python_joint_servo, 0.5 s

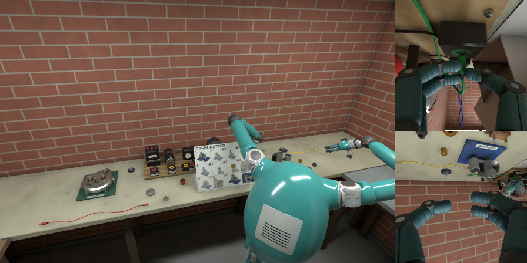R joints 99 84 -56 107 124 -51 -113, 533 -120 241, 28 75 -59, -92 38 5, 26, tips 0 -22 129, 12 21 130, -12 21 130. L joints 136 79 -137 109 -73 106 -91, 323 453 77, -62 53 -59, -65 -76 1, 4, tips 0 13 130, 12 -8 130, -12 -8 132. Torso joints 417. Base. Camera -938 -36 971, 74 49 -46, 56 -83 1
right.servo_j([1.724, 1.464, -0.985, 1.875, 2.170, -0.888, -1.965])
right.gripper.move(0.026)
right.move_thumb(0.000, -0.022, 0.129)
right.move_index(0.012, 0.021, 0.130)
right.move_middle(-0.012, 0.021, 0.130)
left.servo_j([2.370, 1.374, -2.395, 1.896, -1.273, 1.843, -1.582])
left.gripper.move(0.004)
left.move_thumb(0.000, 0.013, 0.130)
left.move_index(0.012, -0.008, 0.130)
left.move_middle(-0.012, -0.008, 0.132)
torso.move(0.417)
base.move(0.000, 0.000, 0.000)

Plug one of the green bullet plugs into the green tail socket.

right.servo_j([1.727, 1.459, -0.987, 1.871, 2.167, -0.890, -1.962])
left.servo_j([2.329, 1.356, -2.391, 1.886, -1.281, 1.809, -1.575])
left.gripper.move(0.000)
left.move_thumb(0.000, 0.001, 0.123)
left.move_index(0.012, 0.000, 0.126)
left.move_middle(-0.012, 0.000, 0.125)
